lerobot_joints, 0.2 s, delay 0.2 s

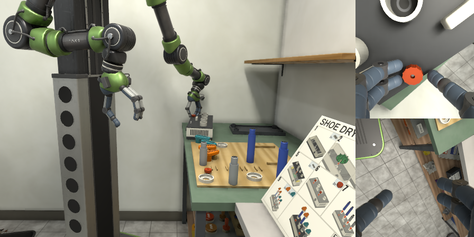R joints -1 -46 139 0 -111 1, 199 -218 239, 37 0 -93, 93 0 37, 60, tips 0 -39 145, 12 38 146, -12 38 146. L joints 76 25 47 -13 -110 -19, 167 658 94, 0 1 -100, -54 -84 0, 33, tips 0 26 146, 12 -25 147, -12 -24 146. Torso joints 839. Base. Camera 585 -866 396, -32 93 -21, 94 33 1
{"right_j1.pos": -0.7, "right_j2.pos": -45.8, "right_j3.pos": 138.9, "right_j4.pos": 0.3, "right_j5.pos": -111.3, "right_j6.pos": 0.7, "right_grip.pos": 47, "right_thumb_x.pos": 0.0, "right_thumb_y.pos": -39.1, "right_thumb_z.pos": 145.1, "right_index_x.pos": 11.5, "right_index_y.pos": 37.6, "right_index_z.pos": 146.2, "right_middle_x.pos": -11.5, "right_middle_y.pos": 37.6, "right_middle_z.pos": 146.3, "left_j1.pos": 75.8, "left_j2.pos": 25.3, "left_j3.pos": 47.2, "left_j4.pos": -12.7, "left_j5.pos": -110.2, "left_j6.pos": -18.6, "left_grip.pos": 26, "left_thumb_x.pos": 0.0, "left_thumb_y.pos": 25.7, "left_thumb_z.pos": 145.7, "left_index_x.pos": 11.5, "left_index_y.pos": -24.6, "left_index_z.pos": 146.8, "left_middle_x.pos": -11.5, "left_middle_y.pos": -24.1, "left_middle_z.pos": 146.4, "t1.pos": 838.6, "forward.pos": 0.0, "left.pos": 0.0, "turn_left.pos": 0.0}

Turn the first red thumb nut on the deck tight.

{"right_j1.pos": -0.7, "right_j2.pos": -45.7, "right_j3.pos": 138.9, "right_j4.pos": 0.3, "right_j5.pos": -111.3, "right_j6.pos": 0.7, "right_grip.pos": 48, "right_thumb_x.pos": 0.0, "right_thumb_y.pos": -39.6, "right_thumb_z.pos": 144.9, "right_index_x.pos": 11.5, "right_index_y.pos": 37.4, "right_index_z.pos": 146.4, "right_middle_x.pos": -11.5, "right_middle_y.pos": 37.4, "right_middle_z.pos": 146.4, "left_j1.pos": 81.7, "left_j2.pos": 26.4, "left_j3.pos": 45.0, "left_j4.pos": 13.5, "left_j5.pos": -109.7, "left_j6.pos": 20.0, "left_grip.pos": 26, "left_thumb_x.pos": 0.0, "left_thumb_y.pos": 25.6, "left_thumb_z.pos": 145.7, "left_index_x.pos": 11.5, "left_index_y.pos": -24.7, "left_index_z.pos": 147.0, "left_middle_x.pos": -11.5, "left_middle_y.pos": -24.2, "left_middle_z.pos": 146.6, "t1.pos": 838.6, "forward.pos": 0.1, "left.pos": 0.0, "turn_left.pos": 0.0}
